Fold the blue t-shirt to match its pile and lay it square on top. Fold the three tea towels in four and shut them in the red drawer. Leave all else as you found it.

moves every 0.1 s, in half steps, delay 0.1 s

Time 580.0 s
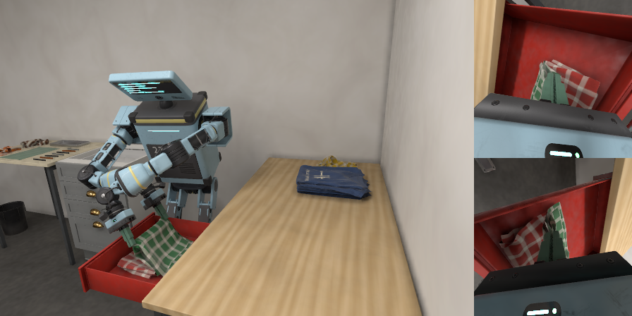C517 R410663557549584477580446472004e311621599 L389662504543583464417552520002e430585550

R479522508505502511500 L481522507505504511500
R479522508505500511500 L481522507506502513500
R481522507506500513500 L481522507506502513500
R481524507507502515500 L481524507506504513500
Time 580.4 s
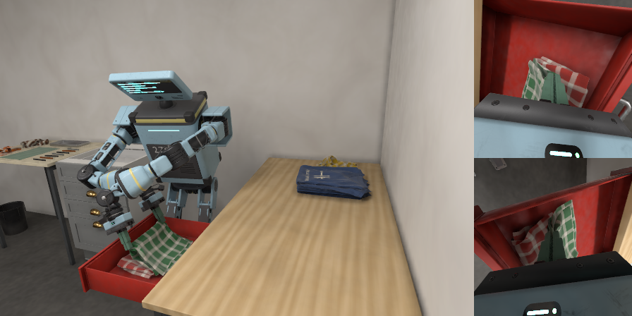C517 R405668559541589479584454470004e311621599 L384667506535588467413544524002e430587550

R483522506507502515500 L483524506504504514500
R484522505506500513500 L484522505504504514500
R487520506506500513500 L484518505506504513500
R487518506504500514500 L486518504506502513500
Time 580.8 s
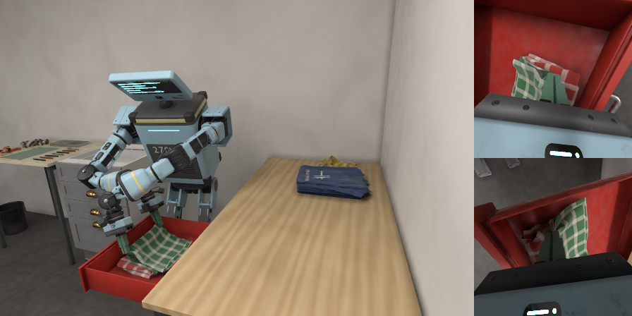C517 R401673560532593483588464468004e312621598 L380672507525592469410534528002e432590550

R487518506504500514500 L488518503504502514500
R489518505506502513500 L490518504503504512500
R490516506505502511500 L489516505505504511500e507502496
R491516505505500511500 L488516503505502511500
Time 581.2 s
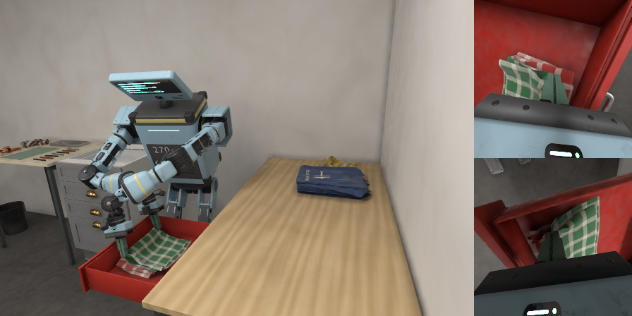C517 R399677561523596486590473466003e314621597 L378676508517594472408526530002e434591549

R490516504505500511500e512494488 L489516502505502511500
R490514504505500511500 L492516502505502511500
R492514502505502511500 L494514501505502511500
R495512503505502511500 L494512501504504510500
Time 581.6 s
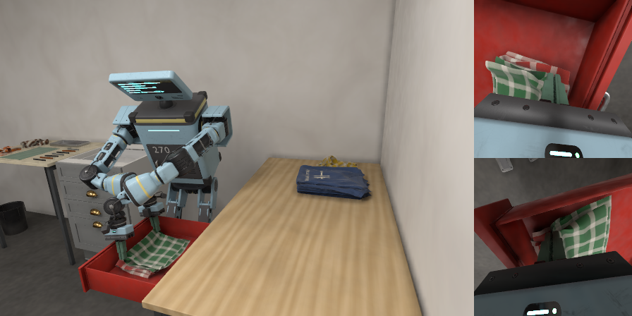C517 R397680562515598489592482466003e316620595 L376679509509597475407517532002e436593549

R497508502 L496506500501502506500
L500502500
hold
hold
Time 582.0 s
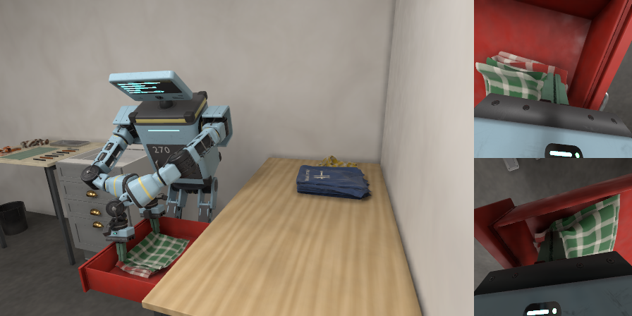C517 R396682563510599490593487465003e318621594 L375681509504597477407512534002e438594548

R499500503503500501515 L498502501500500500515
L498504501
L498504501
hold
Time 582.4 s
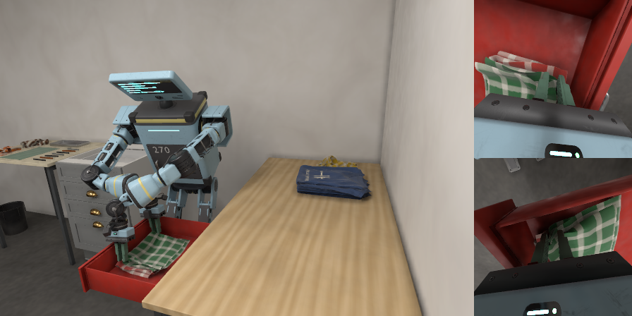C517 R396682563510599492593488464018e318621594 L375682510504597477407512534017e437594548

R500500500
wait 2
R498498501
R499494503 L500494500
R499486503 L497486499
R498478504501500502500 L495476499501502502500
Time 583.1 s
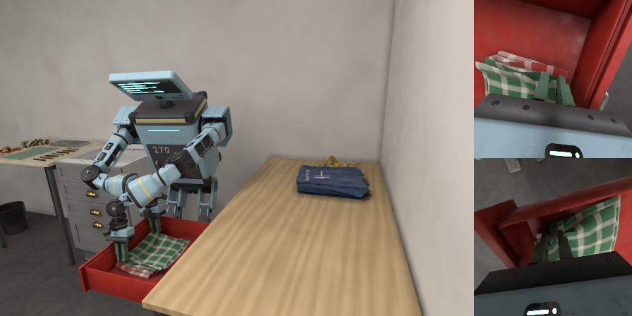C517 R396680563510599492593488464018e318620594 L375680509504597477407512534017e437593548

R498470504 L495470499
R498466504499500503500 L496464498501500502500
R498464504 L496464498501500502500
R499462503501500502500 L498462497501500502500
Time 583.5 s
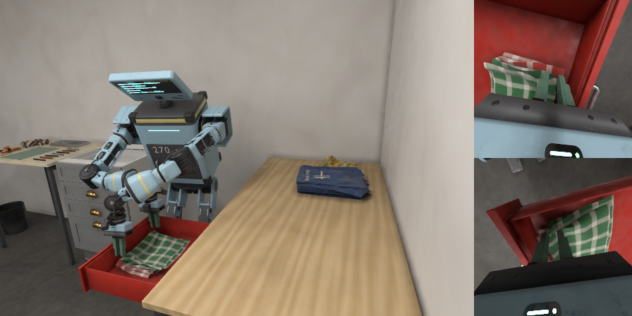C517 R395673564508599492593489464018e317618592 L373673509502597477407510535017e439589546

R500460500502500503500 L499460498502500503500
R502458499502500503500e505478481 L500456496
R503454498502500503500e505474478 L501454495502500503500e513466487
R504450500502500503500 L501450495502502503500
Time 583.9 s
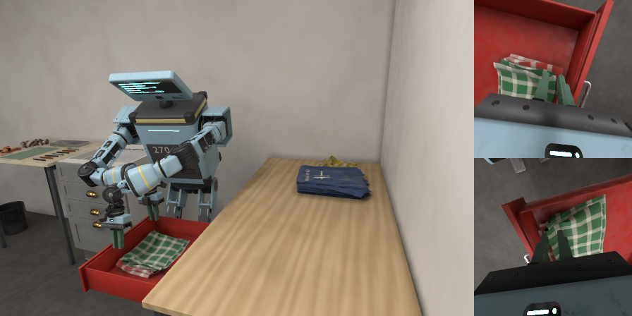C517 R395664564506600493593492464018e318613588 L373663508500598479407508535017e443583543

R506446499502500503500 L502448496502502503500
R505444497502500503500 L504444495502500503500
R505442497500500504500e513466476 L503440493500500504500
R506436494501500506500e512444467 L506436494500502504500
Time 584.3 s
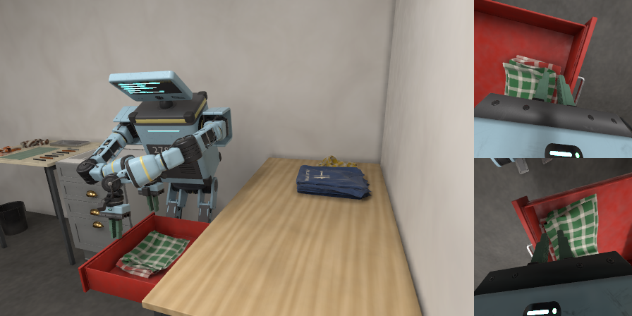C517 R396653564504600494593494464018e320610585 L374652507497598480407505536017e446578541

R506432494503500505500e514436466 L506434494503502505500
R509430495503500505500e512426467 L507430493503500505500
R509434495503500505500e512420469 L506434494503500505500
R505458497e507446481 L504458495
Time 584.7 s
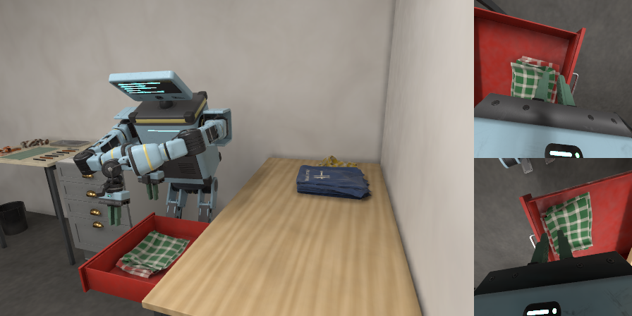C517 R398636562499600496593499464018e323591576 L376635505493598481407500536017e452568539

L502488499
hold
hold
R492492498500496500515 L510494496501486502516
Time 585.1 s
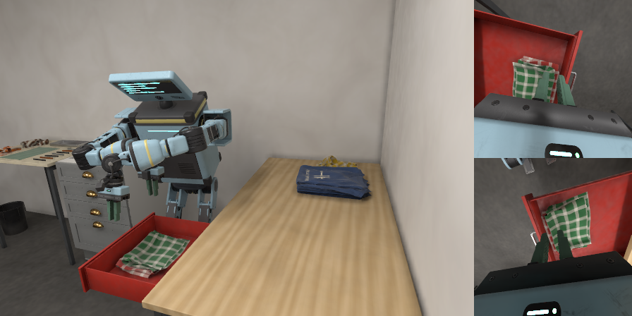C517 R398634562499600496593500464018e323589575 L376634505493598482407500536017e453567539

R483484499500492500500 L520488495502470503500
R478482499502488499500 L524484493505462504500
R479482501502488499500 L524486493505462504500
R478482499503490501500e480480505 L524486493505464504500e515486498
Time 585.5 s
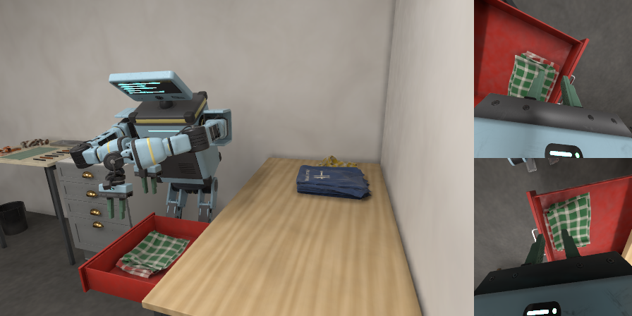C517 R394631562499600497596500472033e319587577 L380631504495598483401496511033e456566539

R478482499503490501500e479472504 L524488493505464504500
R478484499502490499500e477470505 L522488494505464504500
R479484501502488499500e478474506 L520488495505464504500
R480482498501488502500e481480507 L517484494503464505500
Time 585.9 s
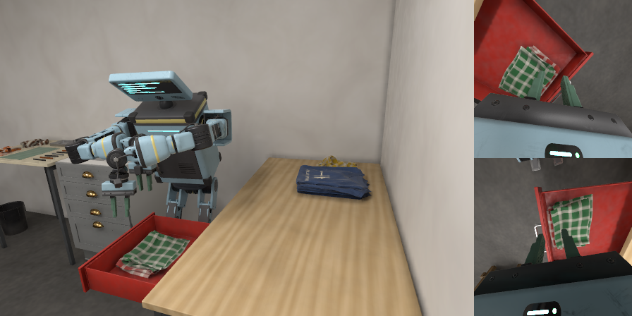C517 R389627562500600498598500480033e314581578 L385628502496599485402493483033e459564538

R480486498503490501500e481488507 L517488494503464505500
R479486496502490499500 L517490494505462504500
R479484496500490500500 L517488494505462504500
R479484496500490500500 L516486495502464503500
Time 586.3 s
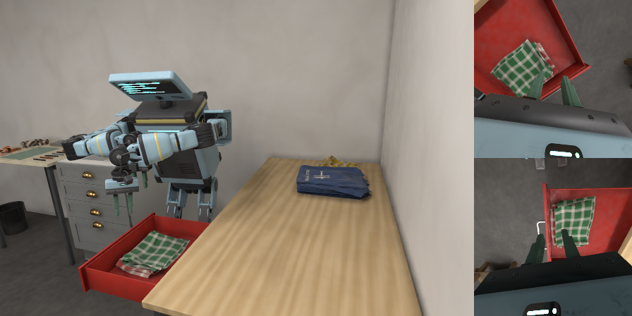C517 R384623561500600499599500488033e310578579 L389625501497599487411491455033e462563538

R477488497503490501500 L512488497502464503500
R477488497503490501500 L510488496503462505500
R479488496500490500500 L511490495505462504500e505490501
R479488496500490500500 L510490496505464504500
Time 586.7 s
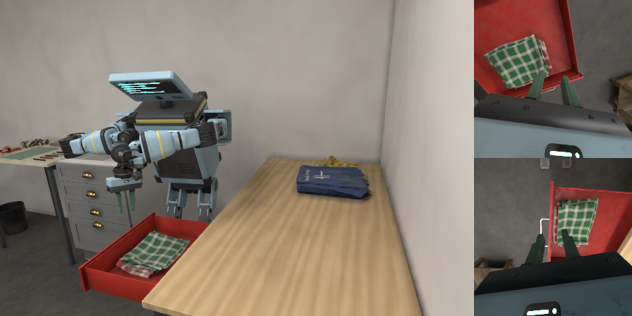C517 R380621561500600500600500496033e306577582 L392623500498599488428490431033e464561538

R479488496500492500500 L505488497503464505500
R479488496500492500500 L506490499503464505500
R479488496500490500500 L506490499503464505500
R478490495500490500500 L505492497503462505500
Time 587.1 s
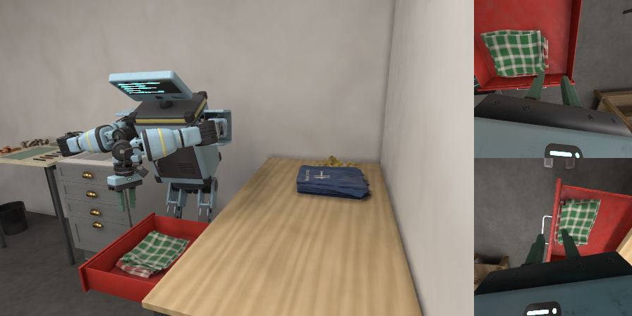C517 R375618560500600500600500503033e303576584 L393620499497599490450490414033e465560538

R478490495500490500500 L504492495503462505500
R478490495500492500500 L503490498504464507500e502492499
R478490495501492502500 L503490498504464507500e505488501
R478490495501490502500 L504490495504464507500
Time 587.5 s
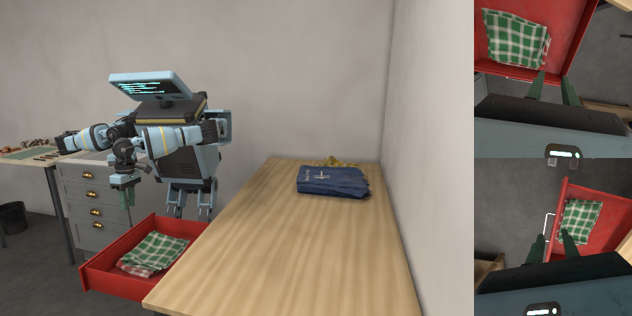C517 R370616559500600500600500510033e299574586 L394618499495600491478491403033e466559538

R479490492500490500500 L503490493502462508500
R479490492500492500500 L504490495502462508500
R477490493500492500500 L503490493501464506500
R477490493500492500500 L501490495502464508500
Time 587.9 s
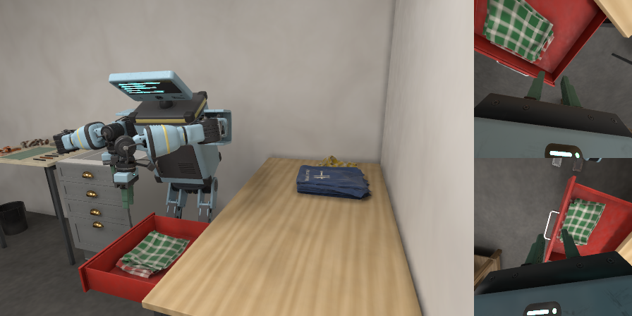C517 R365613557500600500599500517033e296573589 L395616497492599491507492401033e468558538

R479492492500492500500 L500490496501464509500
R478492490498492501500e486486511 L501492495501464509500
R478492490498492501500e487480513 L501492495501464509500e512490500
R479492492500492500500e487480513 L501492495501464509500e510488501
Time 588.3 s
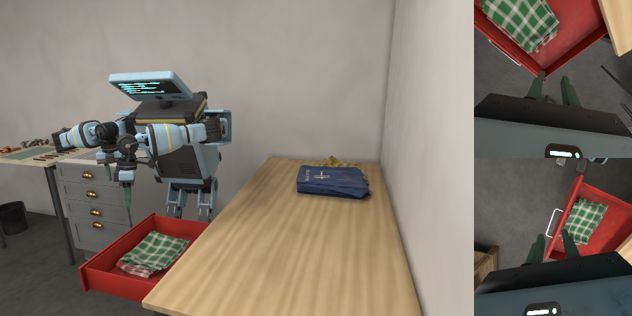C517 R360612555500600499597500523033e293571591 L395614496488599489535494407033e470557538

R477492493500492500500e487482513 L499490494501464509500
R476494491500492500500e488490512 L500494493501464509500
R477494489500492500500 L500490493497464511500
R478494490500492500500 L499492494497464511500
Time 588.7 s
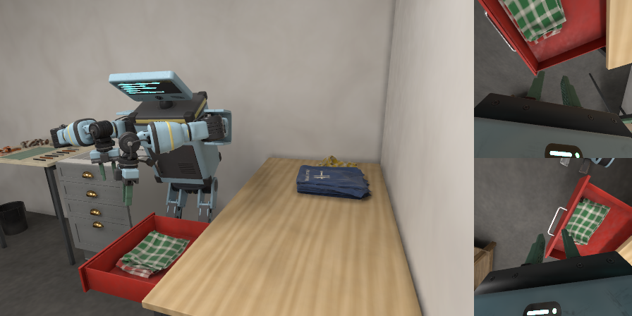C517 R355610553500600500596500529033e291568594 L395612495485598485560497420033e472556538

R480496491500492500500 L499494494499466510500
R487496494 L498496497499480505500
L500498500
R500500500
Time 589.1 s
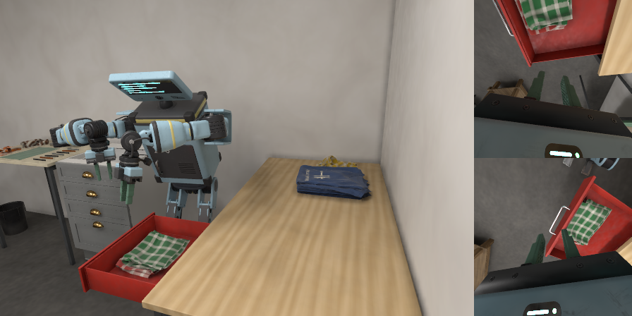C517 R352609552500600500595500533033e290568595 L395611494483597482572500431033e473555538

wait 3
B500500501
B501500505
B501501510
B501501516
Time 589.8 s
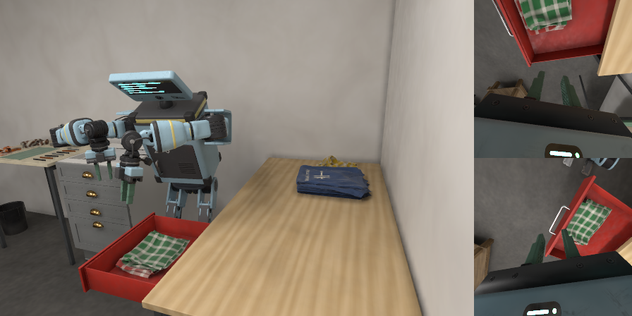C517 R353609551500600499594500533033e290568594 L396611494483597482572499431033e474555538

B502501522
B503501527
B503501531
B504501536
